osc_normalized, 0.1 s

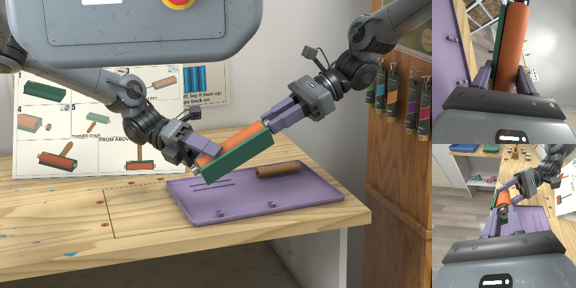R 354 -214 1032, -25 87 -43, 91 35 19, 21. L 325 -103 970, -63 -75 -19, -53 24 81, 52. Base. Camera -947 -81 1444, 94 -1 -33, -3 -100 -4

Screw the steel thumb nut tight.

[-0.001, 0.003, -0.003, -0.081, 0.296, -0.137, 0.69, 0.001, -0.002, 0.004, 0.028, -0.067, 0.041, 0.74, 0.000, 0.000, 0.000]
